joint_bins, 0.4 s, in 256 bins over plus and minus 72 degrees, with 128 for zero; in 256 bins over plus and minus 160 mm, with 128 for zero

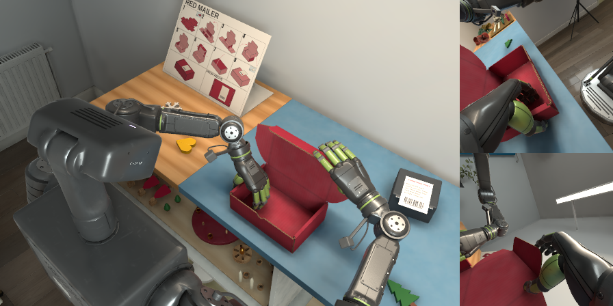R joints 42 32 -25 74 141 -63 -108, 576 -122 1085, 48 82 -32, -27 48 84, 71, tips 12 0 124, 23 86 125, 4 86 125, -13 87 122, -28 89 109. L joints 74 29 -86 81 104 -63 -43, 472 51 882, -13 8 -99, 0 100 8, 49, tips 16 -15 125, 21 -78 125, 4 -79 126, -12 -79 121, -28 -81 109. Torso joints 437. Base. Camera -141 -454 1893, 51 47 -72, 68 -74 0

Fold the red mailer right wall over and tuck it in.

117 145 136 143 131 137 152 114 131 140 128 126 126 128 128 126 128 128 131 128 128 130 129 128 128 128 128 128 128 128 119 128 128 128 128 128 128 128 128 128 128 128 128 128 128 128 128 128 128 128
